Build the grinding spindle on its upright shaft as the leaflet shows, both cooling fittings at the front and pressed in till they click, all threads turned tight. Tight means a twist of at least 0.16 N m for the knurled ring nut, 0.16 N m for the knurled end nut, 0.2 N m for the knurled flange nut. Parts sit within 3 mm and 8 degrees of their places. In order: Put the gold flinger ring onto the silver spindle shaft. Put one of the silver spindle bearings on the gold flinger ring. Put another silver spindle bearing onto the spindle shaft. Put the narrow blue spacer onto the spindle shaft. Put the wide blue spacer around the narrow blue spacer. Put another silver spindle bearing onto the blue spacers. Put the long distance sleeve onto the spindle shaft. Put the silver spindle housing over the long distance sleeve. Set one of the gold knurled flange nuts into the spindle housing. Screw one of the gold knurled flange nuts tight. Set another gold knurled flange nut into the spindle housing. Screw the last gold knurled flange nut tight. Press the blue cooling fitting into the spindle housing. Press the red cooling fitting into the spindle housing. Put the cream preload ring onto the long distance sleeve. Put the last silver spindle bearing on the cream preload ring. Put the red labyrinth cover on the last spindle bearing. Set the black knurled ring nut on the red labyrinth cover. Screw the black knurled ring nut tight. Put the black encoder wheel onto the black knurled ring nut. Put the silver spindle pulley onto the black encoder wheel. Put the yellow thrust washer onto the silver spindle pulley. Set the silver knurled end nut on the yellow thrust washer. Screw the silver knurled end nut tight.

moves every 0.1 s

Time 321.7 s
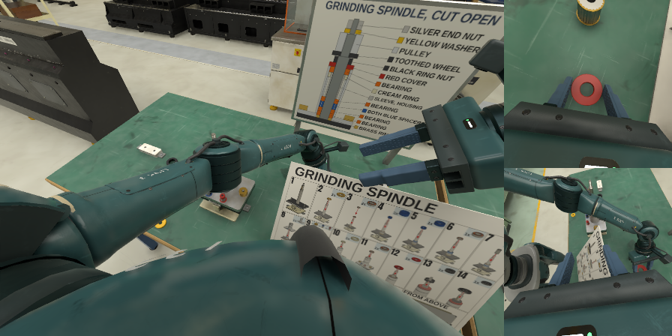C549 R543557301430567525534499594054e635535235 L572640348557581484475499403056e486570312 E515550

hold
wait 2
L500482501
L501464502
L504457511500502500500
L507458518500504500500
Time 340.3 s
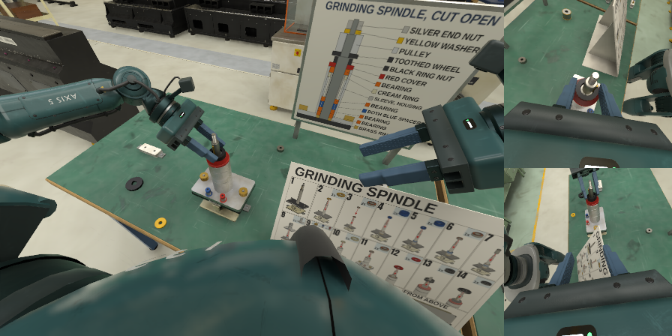C549 R543557301430567525534499594054e635535235 L482586335572567481475499403041e385544298 E515550

L500501501500500500503
hold
hold
hold
hold
hold
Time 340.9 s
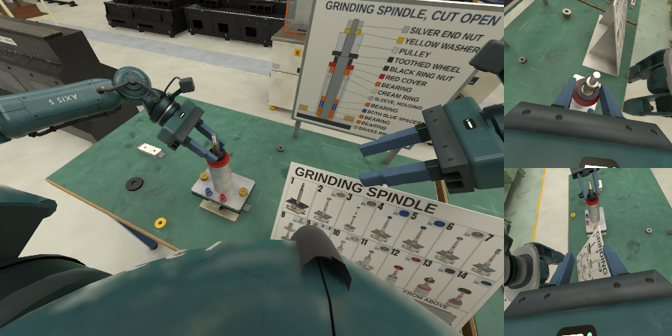C549 R543557301430567525534499594054e635535235 L482586335572567481475499403044e385545298 E515550

L500501500498500492500
L499503499496500485500
L497503497497500488500
L500501495498500494500
L511500492e501499502
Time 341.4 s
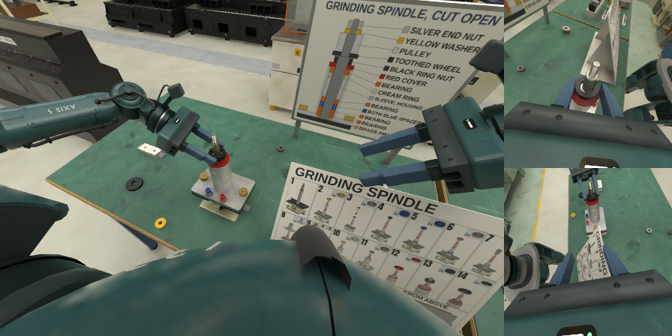C549 R544557301430567525534500594054e635535235 L482587334582553479476499403045e383546295 E515550

L520501491e506500509
L517501498
L506500506
L486499511
L470499512
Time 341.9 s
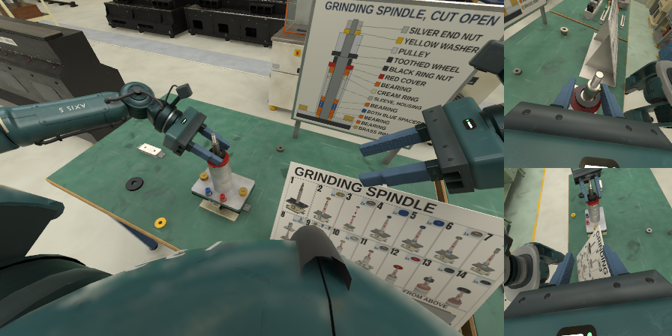C549 R543557301430567525534499594054e635536235 L483587335581553477474498403045e385547298 E515550

L474500506
L491500495
L514500489
L529500489
L525500496
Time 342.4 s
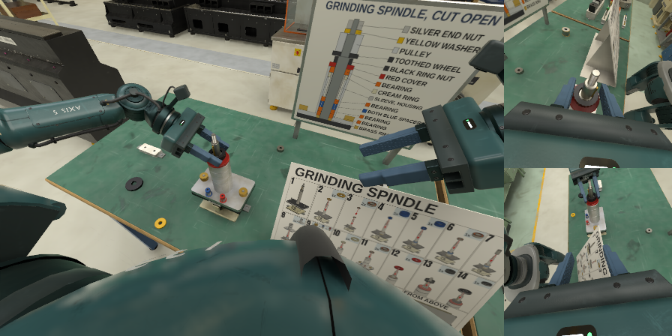C549 R543557301430567525534500594054e635535235 L486587333582553478475499403044e384546296 E515550

L510500505
L486500511
L470500512
L474500506
L490499495
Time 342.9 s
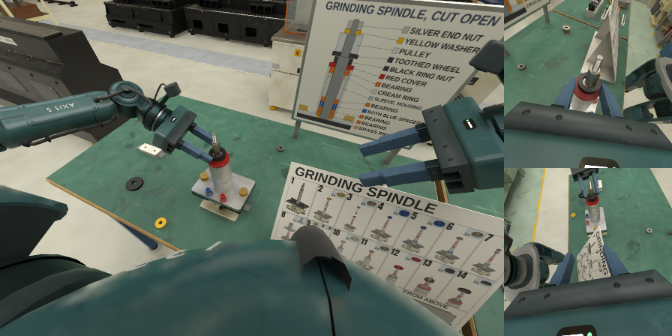C549 R544557301430567525534499594054e635535235 L479587336582553478475498403044e383546295 E515550

L514500489
L530500489
L526500496
L510500506e507501510
L486500511e499495500
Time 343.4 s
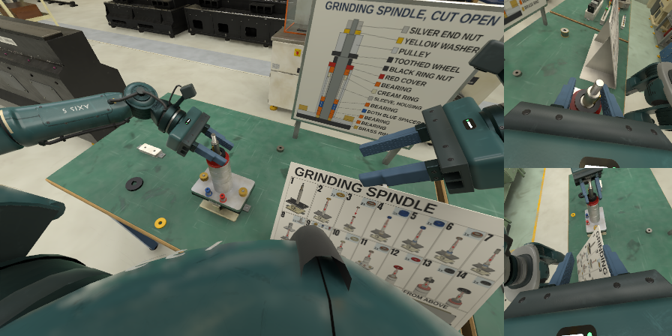C549 R543557301430567525534499594054e635535235 L487587334581553477474498404045e386547299 E515550

L469500512
L473500506
L490500496
L514500489
L530500489
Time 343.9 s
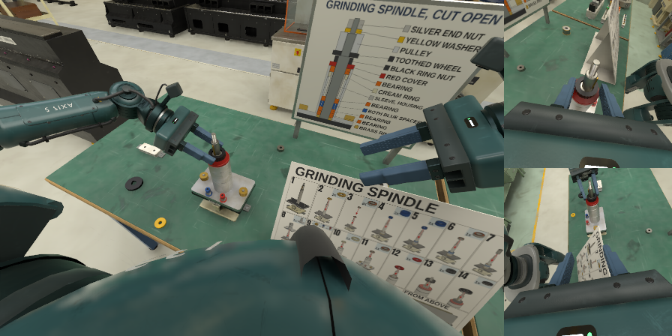C549 R544557301430567525534499594054e635535235 L483586334582553479476499403045e383545295 E515550

L526501496
L510500505
L486499511
L470499512
L473500506
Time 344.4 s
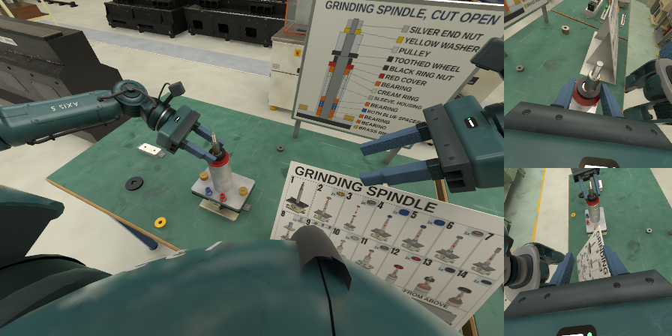C549 R543557301430567525534499594054e635535235 L482586336581553477474498403045e384546297 E515550

L490500496
L514500488
L530500489
L526501496
L509500506
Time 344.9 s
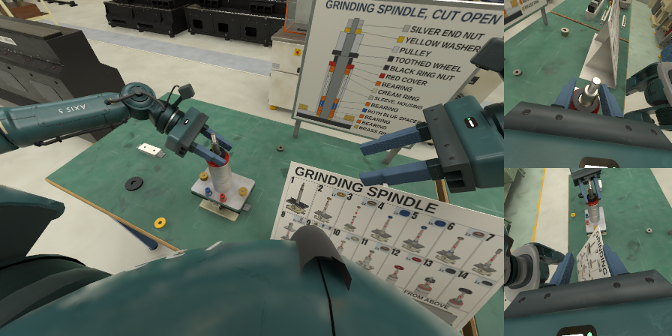C549 R543557301430567525534499594054e635535235 L488586334582553478475498403044e385547298 E515550

L486500512
L470500511
L473500506
L490500496
L514500488
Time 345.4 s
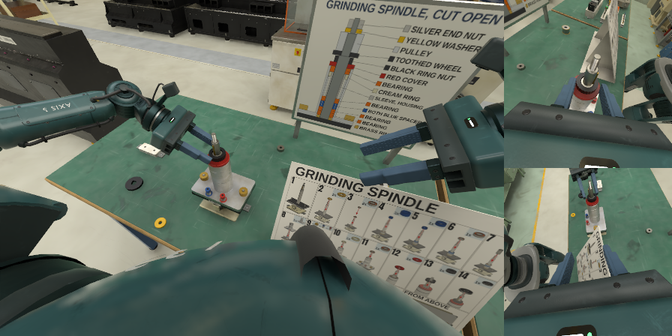C549 R544557301430567525534500594054e635535235 L480586335582553479476499403045e383546294 E515550

L530500489
L526501496e511504515
L509500506e508500511
L486499512
L470500511
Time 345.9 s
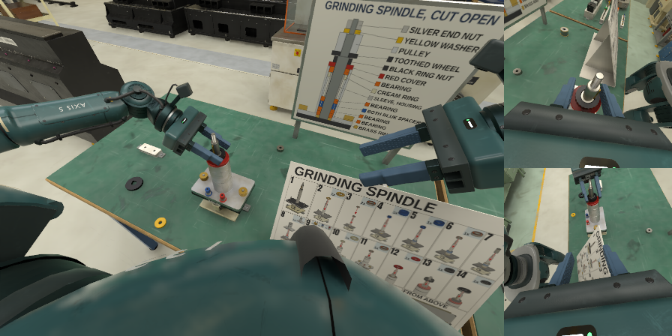C549 R543557301430567525534499594054e635535235 L485587335581553477474498404046e385547298 E515550

L473500506
L490500496
L514500488
L530500489
L526501496
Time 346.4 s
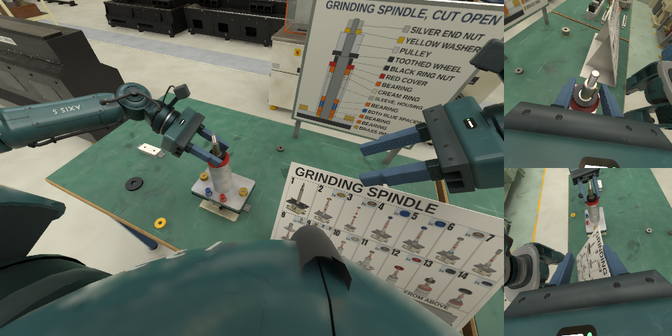C549 R543557301430567525534500594054e635535235 L487587333582553478475499403044e384546296 E515550

L509500506
L486499512
L470500512
L474500512
hold
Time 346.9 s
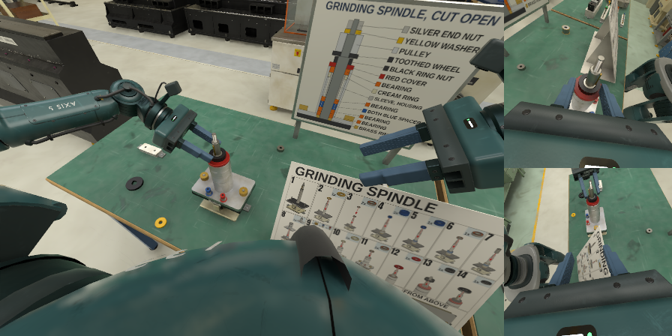C549 R544557301430567525534499594054e635535235 L479587337581553477474498403045e384546296 E515550

hold
hold
L499500497
L501500491
L516501488
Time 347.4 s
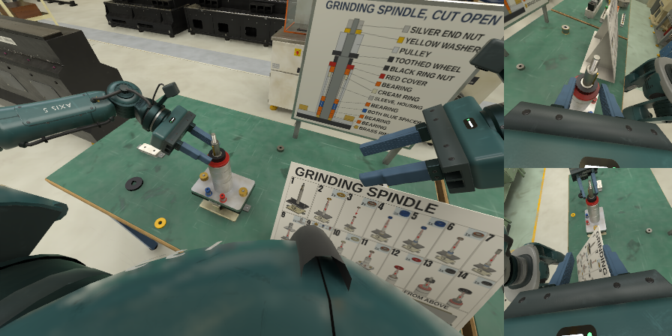C549 R544557301430567525534500594054e635535235 L479587335582553477474498403044e383546294 E515550

L529500490
L525500496
L510500506
L486500512
L470500510
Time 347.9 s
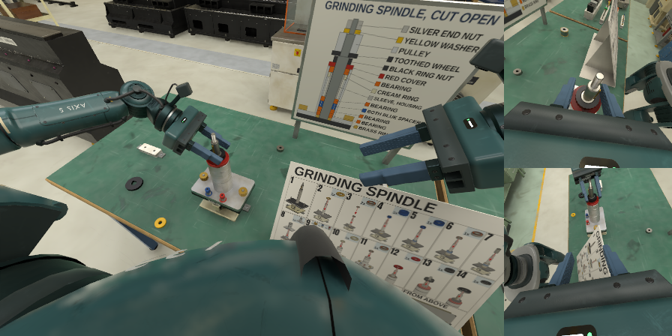C549 R543557301430567525534499594054e635535235 L483587335581553477474497404045e385548298 E515550

L473501505
L490500496
L515500489e501498502
L530500490e508501512
L525500496
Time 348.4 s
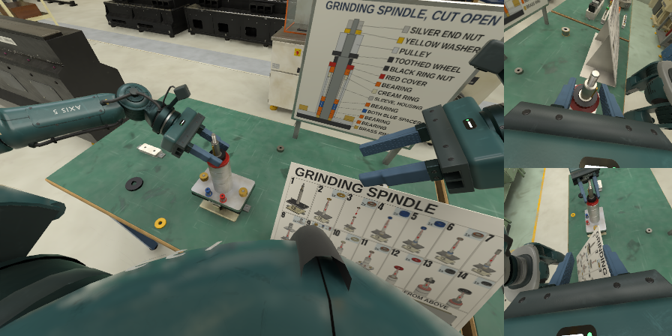C549 R543557301430567525534500594054e635535235 L487587333582553478475499403044e384546296 E515550

L509500506
L486500512
L470500510
L473500505
L490500496
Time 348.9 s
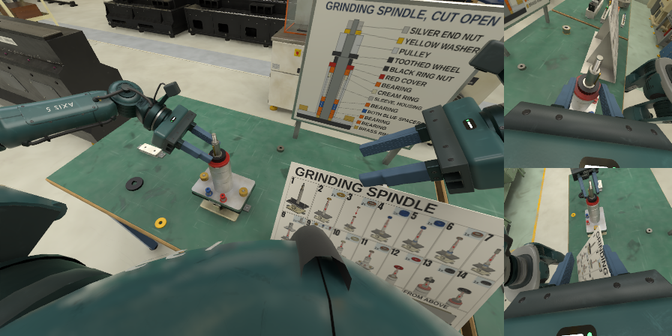C549 R544557301430567525534499594054e635535235 L479587336582553478475498403044e383546295 E515550

L515500489
L530500490
L525501496
L509500505
L486499512
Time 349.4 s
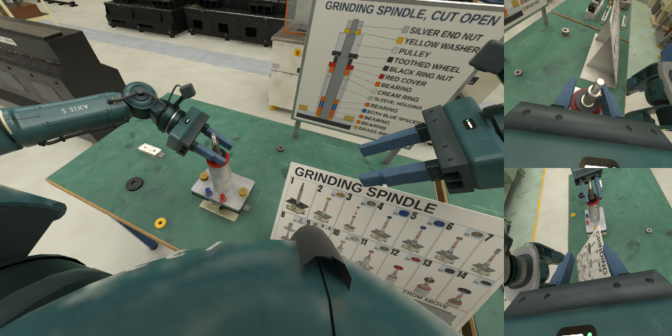C549 R543557301430567525534499594054e635535235 L487587335581553477474498403045e386548299 E515550

L470500510
L473501505
L490500496
L515500488
L530500490
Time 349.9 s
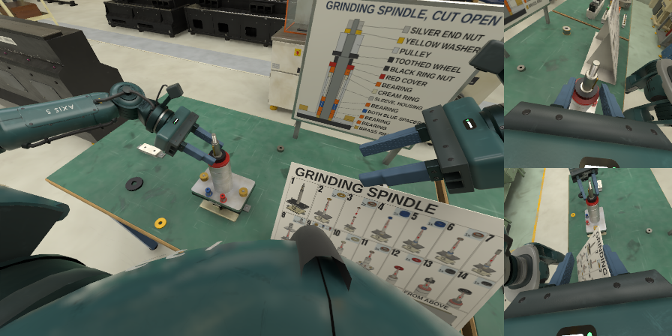C549 R544557301430567525534499594054e635535235 L481587334582553479476499403045e383546294 E515550

L525500496
L510500505
L486500512e498495499
L470500510
L471502504
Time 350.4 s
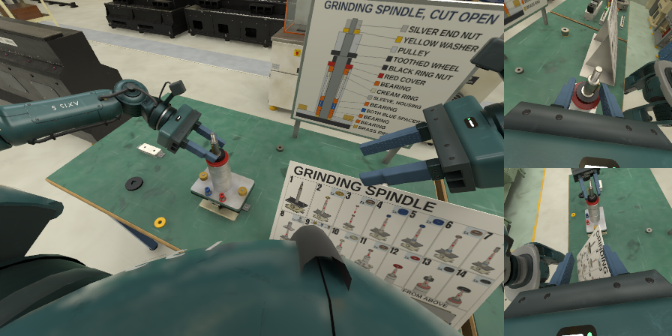C549 R543557301430567525534499594054e634535236 L480586336582553477475498403044e384546297 E515550

L485503497
L513501489
L531500490
L529500494
L513501504
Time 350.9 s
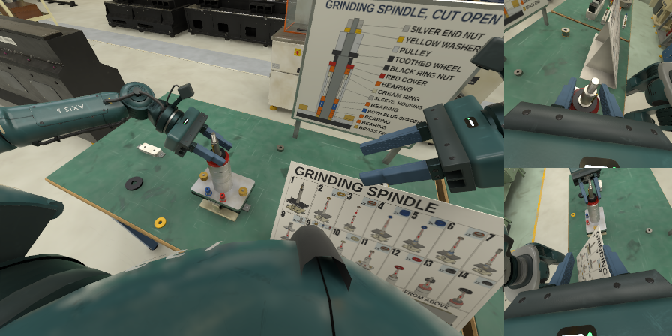C549 R543557301430567525534499594054e634535235 L487586334582554478475499403044e385546298 E515550

L486500512
L470500510
L470501504
L479503499
L501501493
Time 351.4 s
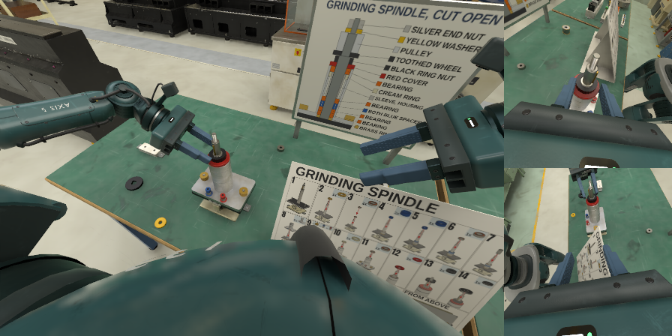C549 R544557301430567525534499594054e635535234 L479586335582553478475498403044e383545294 E515550

L515500493
L515500496
L509501499499502500460
L503500501500501500460
L501500500500500499460
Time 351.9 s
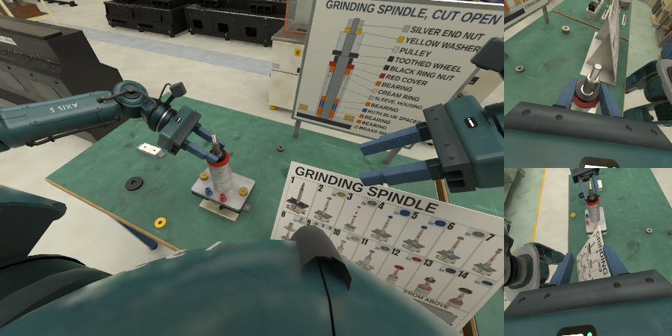C549 R544557301430567525534499594054e635535235 L483586335582554478475498403041e384546296 E515550

hold
L501500500500500500500
hold
hold
L501500500500507500500
L501500499500515500500
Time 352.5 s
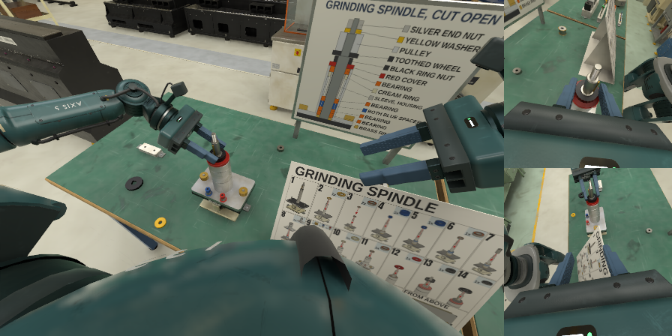C549 R544557301430567525534499594054e635535235 L483586335580553472468498405041e385547297 E515550

L500500499500518500500
L500500499501517500500
L499500500501518500500
L499500500500518500500e519501520
L499500500500512500500
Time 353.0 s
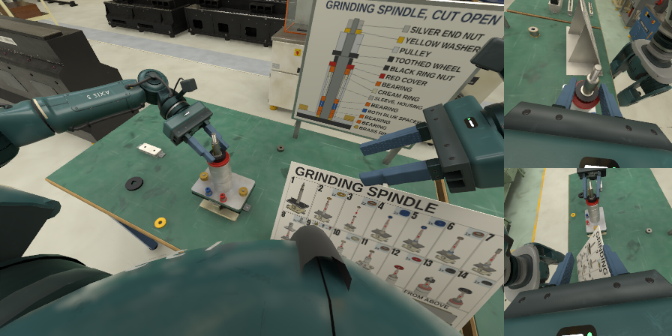C549 R543557301430567525534499594054e635535235 L483586334568553449441498419042e394550307 E515550

hold
hold
L500500501500501500510
L500500501500501500509
hold
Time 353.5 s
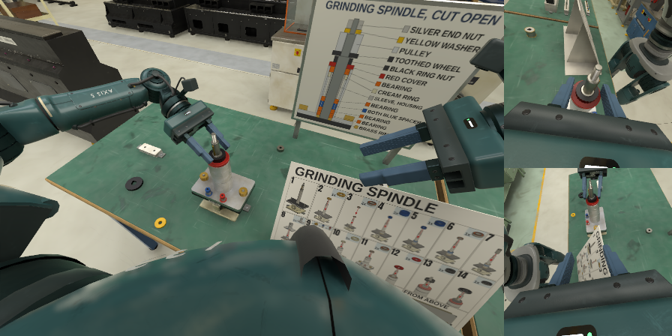C549 R543557301430567525534499594054e635535235 L483586334567553448440498420050e395550308 E515550

L500500500
hold
hold
L488494508501500500500
L474489515501499501500
L461496514503499504500
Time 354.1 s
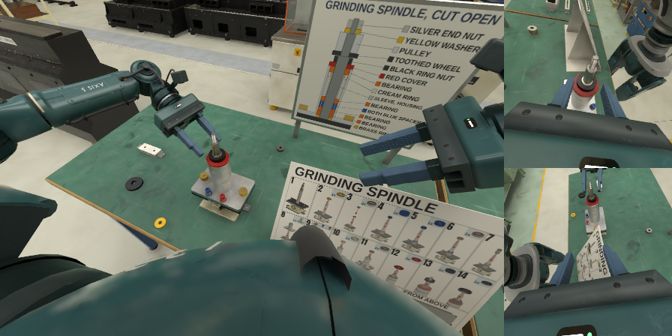C549 R543557301430567525534499594054e635535235 L475584338567555449440499420050e394548307 E515550

L454507511505498507525
L451513509507498509500
L451515508507498510500
L451517508507499511500
L451519509508499512500
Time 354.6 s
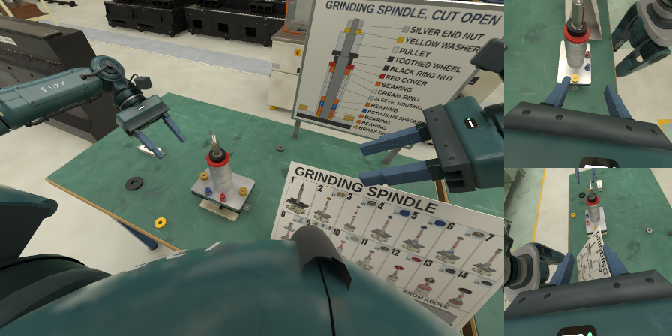C549 R544557301430567525534499594054e635535235 L448591343556572460443499418068e386545299 E515550

L451521509508500512500
L452523508508501513500
L454525508509501513500
L455527508510500513500
L457530507509500513500
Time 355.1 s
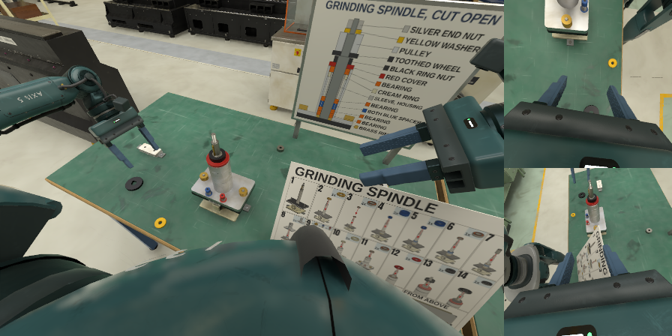C549 R544557301430567525534499594054e635535235 L425604348539588472443499418075e381543292 E515550

L458533506508500512500
L462535506507500511500
L464537505507500510500
L469539504506499509500e500502500
L474538502505499507500
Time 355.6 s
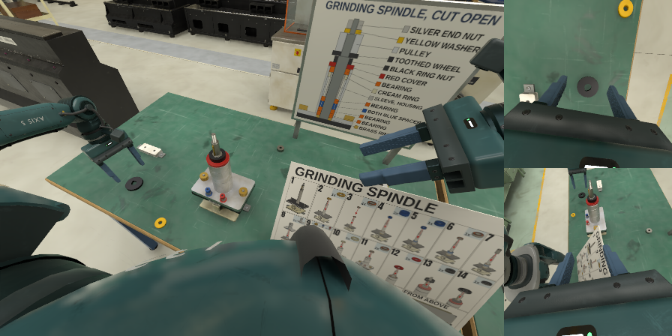C549 R544557301430567525534499594054e635535235 L403626351520597485443499418075e380545290 E515550

L484529502504500505500
L492520501
L497511501
L499506500
hold
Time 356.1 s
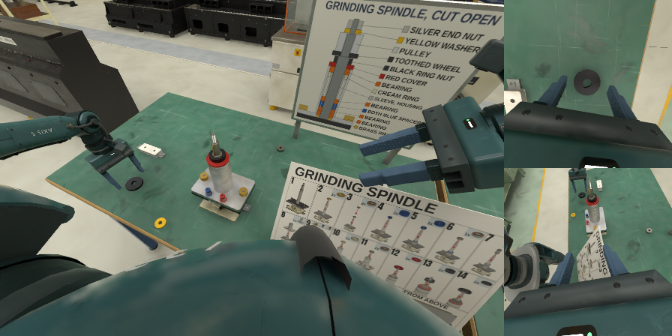C549 R543557301430567525534499594054e635535235 L399634351517598487443499418075e381547291 E515550

hold
hold
L500500500
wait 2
L500508500
L500515500
L500516500
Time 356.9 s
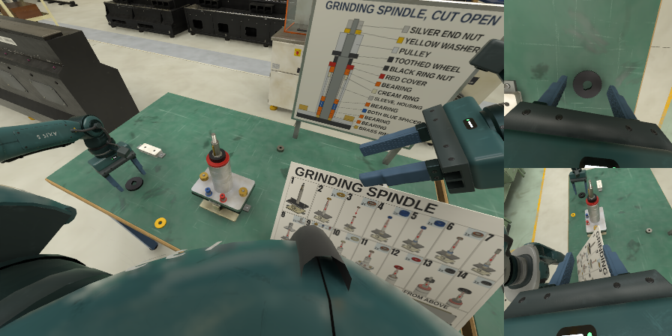C549 R544557301430567525534499594054e635535235 L399638351517598487443499418075e382548292 E515550

L500513500
L500507500
L500502499501500501500
hold
L500500500500500500477
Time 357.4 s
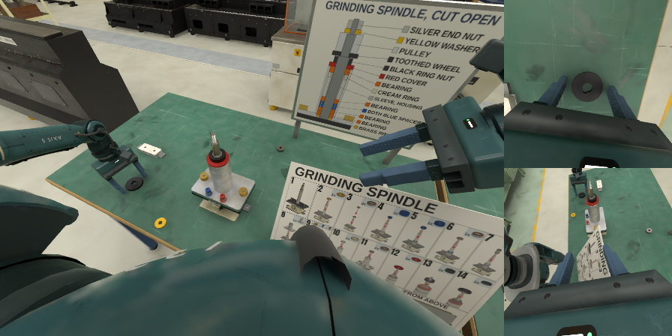C549 R543557301430567525534499594054e635535235 L399641351516598488443499418074e382550293 E515550

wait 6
L500500500500500500492
hold
hold
hold
hold
L500481500
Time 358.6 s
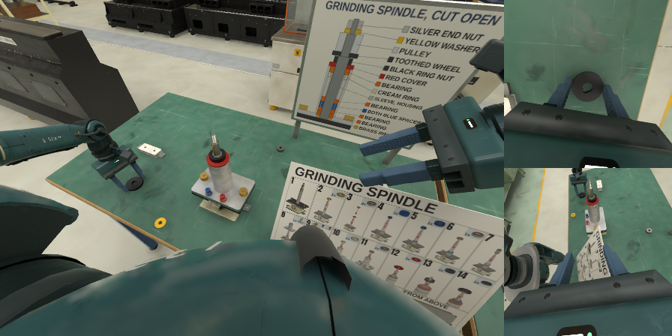C549 R544557301430567525534499594054e635535235 L399640351516598487443499418057e383550293 E515550

L502462500500499500500
L510453499500496500500
L521452499500493500500
L529453498500490500500
L532456497499489500500
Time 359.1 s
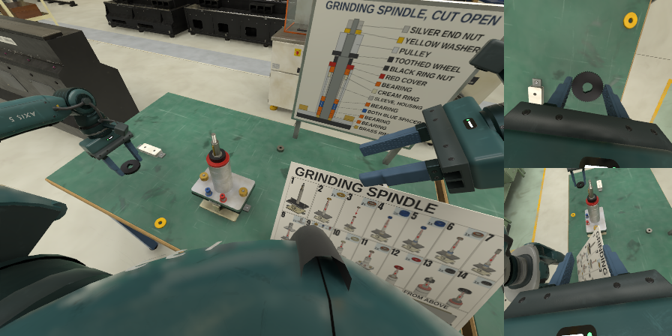C549 R543557301430567525534499594054e635535235 L409615350517598490454499411057e378542287 E515550

L534457497499489499500
L535458498500488499500
L536458499500488500500
L536458499500488500500
L537459500500487499500
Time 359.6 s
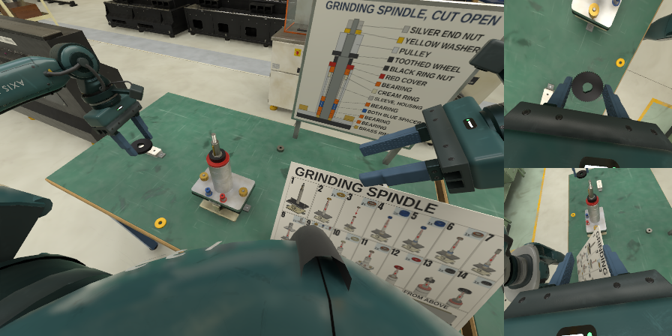C549 R543557301430567525534499594054e635535235 L428591349519598495475499403057e378540288 E515550

L537460501500486499500
L538461503500486500500e512494522
L539462505500486500500e515492526
L540463508500485499500
L540465510500485499500
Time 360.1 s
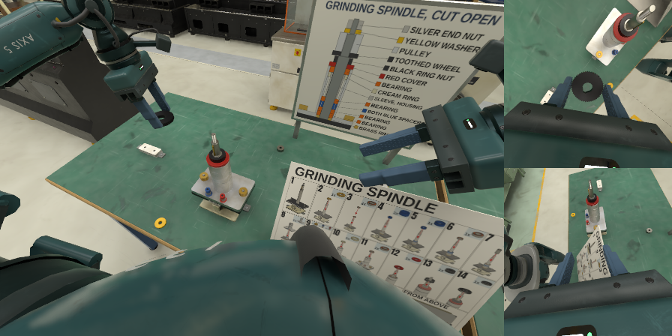C549 R543557301430567525534499594054e635535235 L450570352520598500503500400057e386537300 E515550

L541467511500484500500
L540469511500482500500
L534476507500481500500
L529483501500481500500
L522489496500481500500
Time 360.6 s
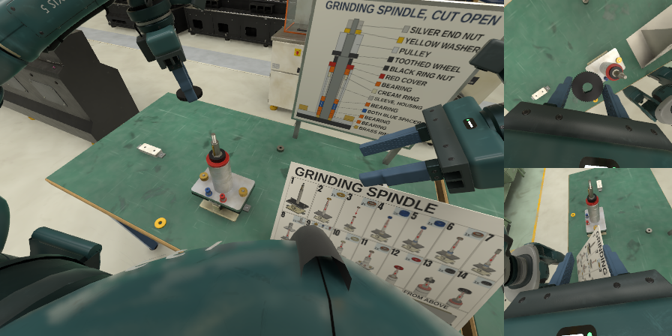C549 R543557301430567525534499594054e635535235 L469557355518598507536500407057e400532314 E515550

L518493492500481499500
L515497489500481499500
L512499487500481500500
L510501484500482500500
L508503483500482500500e499495499
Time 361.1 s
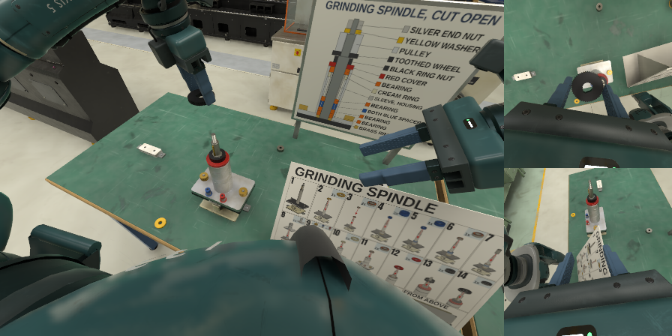C549 R543557301430567525534499594054e635535235 L475556349515598513564500423057e403530316 E515550

L506505482500481500500
L504507480500481500500
L504508479499481500500
L503508480499481500500
L503508480500481500500
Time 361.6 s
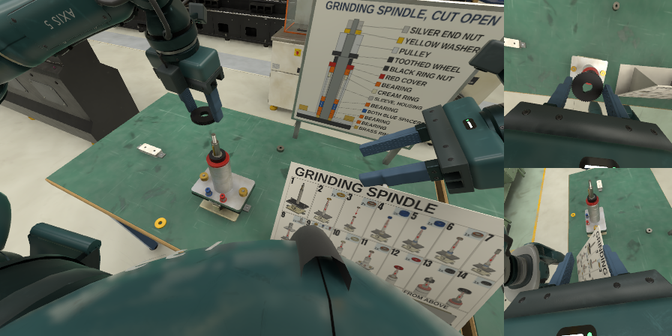C549 R543557301430567525534499594054e635535235 L478560338510598517587500451057e403529315 E515550

L503509480500481500500
L503509481500481500500
L503510483500482500500
L503510488499484500500
L503509494499488500500
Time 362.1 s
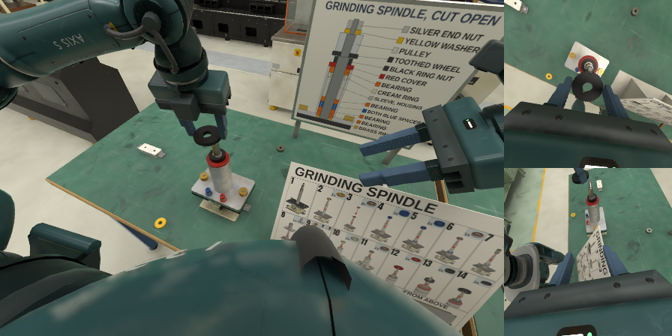C549 R543557301430567525534499594054e635535235 L480566329502598520599500486057e405529317 E515550

L502506497500492500500
L501504498500496500500
hold
hold
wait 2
L500499500500499500500
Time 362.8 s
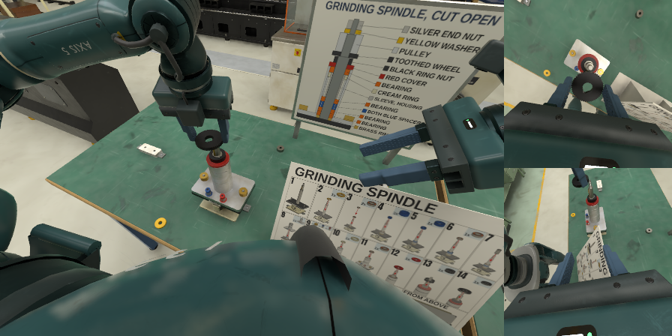C549 R543557301430567525534499594054e635535235 L480568328501598520600500491057e406530318 E515550

hold
hold
L500500510500500500490
L501500519
L501501520
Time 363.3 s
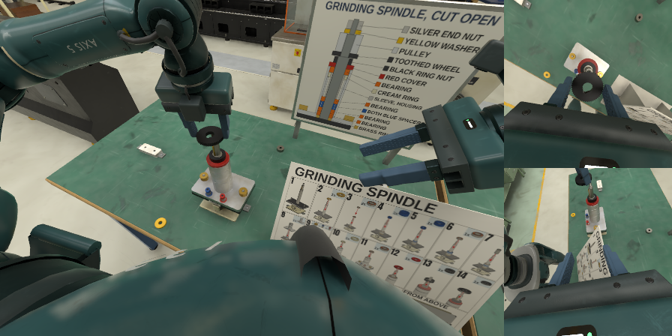C549 R544557301430567525534499594054e635535235 L480568332501598519600500492057e407530318 E515550

L501501516
L501506509
L500511502
L499515500
L500516500
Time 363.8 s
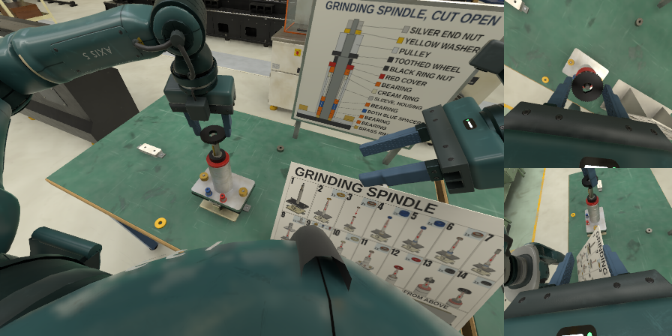C549 R543557301430567525534499594054e635535235 L480572337501598520600500492057e407533318 E515550

L500513499e496501498
L500510499e498501499
L500507500
L500507500
hold
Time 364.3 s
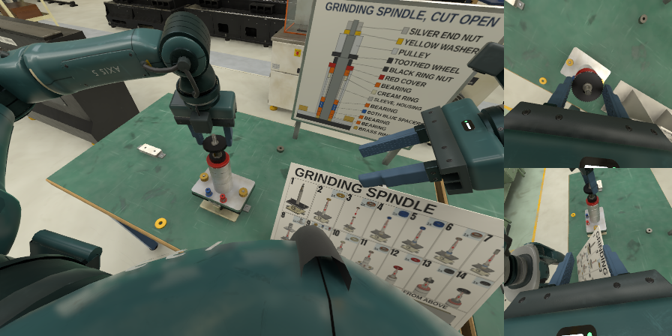C549 R543558301430567525534499594054e635536235 L481579336501598520600500492057e406535318 E515550

L500501500
hold
hold
L500508500
L500516500
L500517500
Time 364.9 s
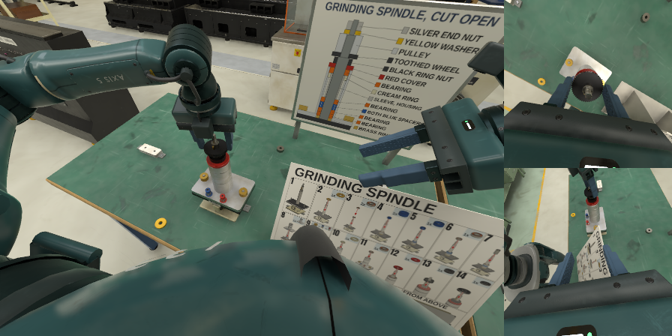C549 R543558301430567525534499594054e635536235 L480583336501598519600500492057e406537318 E515550

L500512500
L500506500
L500502500
hold
hold
L500501500500501500510
